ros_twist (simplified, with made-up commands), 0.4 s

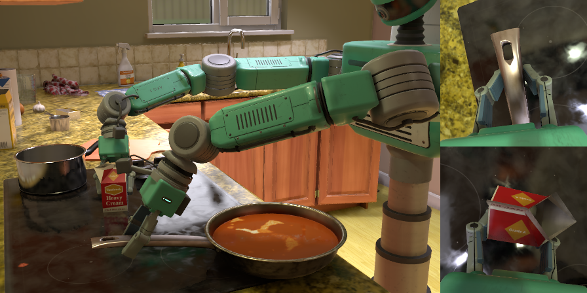R 733 -190 40, 15 58 -80, 97 -26 0, 56. L 778 156 62, 57 -4 -82, -7 -100 0, 28. Base. Camera 939 950 455, -37 -89 -26, -92 39 -1

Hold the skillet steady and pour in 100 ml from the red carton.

right_twist: {linear: {x: -0.001, y: 0.001, z: 0.005}, angular: {x: 0.00, y: 0.00, z: 0.00}}
right_gripper: {position: 0.053}
left_twist: {linear: {x: 0.000, y: 0.000, z: 0.000}, angular: {x: 0.00, y: 0.00, z: 0.00}}
left_gripper: {position: 0.018}
cmd_vel: {linear: {x: 0.000, y: 0.000}, angular: {z: 0.000}}
